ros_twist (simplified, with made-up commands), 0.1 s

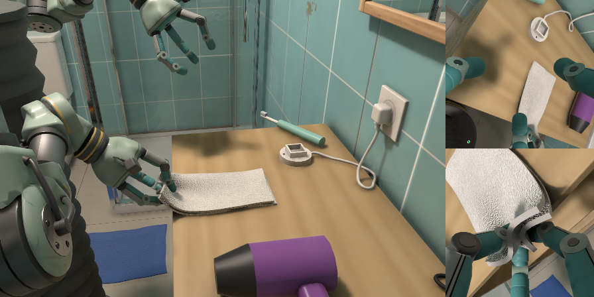R 257 -321 867, 54 -44 -71, -56 45 -70, 8, tips 0 -9 147, 9 7 147, -13 8 146. L 475 -217 1056, 27 -59 -77, 31 -70 64, 75, tips 0 46 147, 40 -23 147, -40 -23 147. Camera -109 -752 1288, 67 53 -51, 61 -79 -2

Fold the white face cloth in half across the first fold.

right_twist: {linear: {x: 0.032, y: -0.027, z: 0.031}, angular: {x: 0.46, y: 0.64, z: 0.00}}
right_gripper: {position: 0.042}
right_thumb: {thumb_x: 0.000, thumb_y: 0.000, thumb_z: 0.000}
right_index: {index_x: 0.000, index_y: 0.000, index_z: 0.000}
right_middle: {middle_x: 0.000, middle_y: 0.000, middle_z: 0.000}
left_twist: {linear: {x: 0.000, y: 0.000, z: 0.000}, angular: {x: 0.00, y: 0.00, z: 0.00}}
left_gripper: {position: 0.076}
left_thumb: {thumb_x: 0.000, thumb_y: 0.000, thumb_z: 0.000}
left_index: {index_x: 0.000, index_y: 0.000, index_z: 0.000}
left_middle: {middle_x: 0.000, middle_y: 0.000, middle_z: 0.000}
